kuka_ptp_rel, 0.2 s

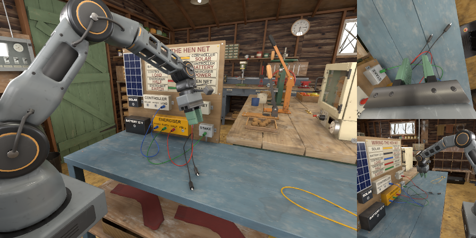R joints 22 29 89 -22 61 91, 508 -246 187, -7 -32 -94, -97 23 0, 27. Torso joints 485. Base. Camera -89 -457 375, 87 41 -28, 43 -90 -1

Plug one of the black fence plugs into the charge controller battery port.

PTP_REL {A1 1.19, A2 2.44, A3 -0.87, A4 0.51, A5 2.54, A6 12.02}
